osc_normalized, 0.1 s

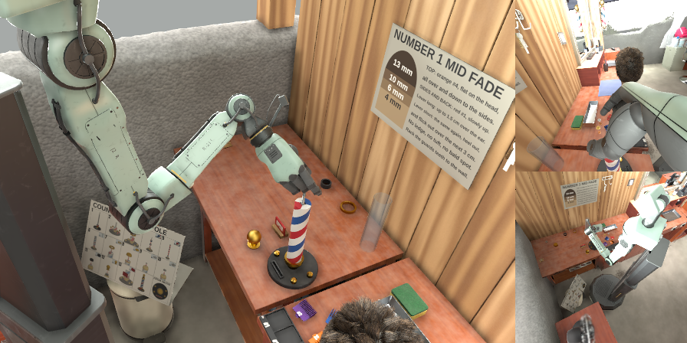R 476 -301 1124, 47 -48 -74, -71 -70 0, 38, tips 19 17 148, 20 96 150, 8 53 90, -13 49 79. Base. Camera -323 -575 1836, 68 37 -64, 51 -86 5

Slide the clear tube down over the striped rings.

[0.091, -0.100, 0.013, -0.004, -0.008, 0.187, 0.13, 0.000, -0.008, 0.000, 0.000, 0.009, 0.000, 0.000, 0.000, 0.000, 0.000, 0.000, 0.000, 0.000, 0.000, 0.000]
